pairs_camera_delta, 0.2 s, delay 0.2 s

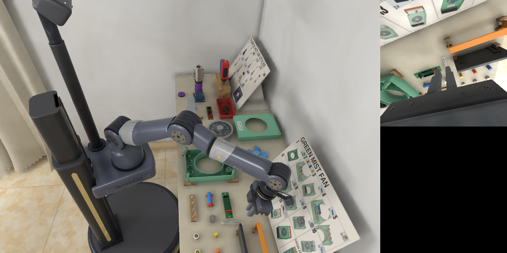R 223 313 980, -24 70 67, 0 69 -72, 13. Base. Camera 1764, -3 -73 -68

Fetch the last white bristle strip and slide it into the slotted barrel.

position x=-2 y=+13 z=+11 rotation rx=-0.5 ry=-2.9 rz=-0.5 | base forward=+0 left=+0 turn_left=+0.0
